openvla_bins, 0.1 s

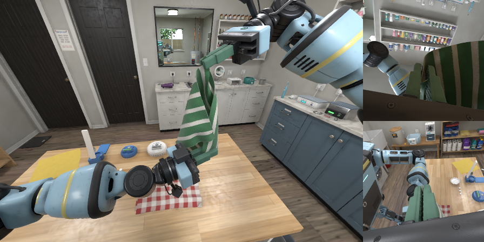R 59 -137 297, -85 52 -5, -36 -53 77, 3. L 89 87 378, 91 -32 27, -40 -47 79, 10. Base. Head -10 30. Camera 1417, 0 -87 -50

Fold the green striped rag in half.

128 128 128 128 128 128 10 127 128 128 128 128 128 12 128 128 128 128 128
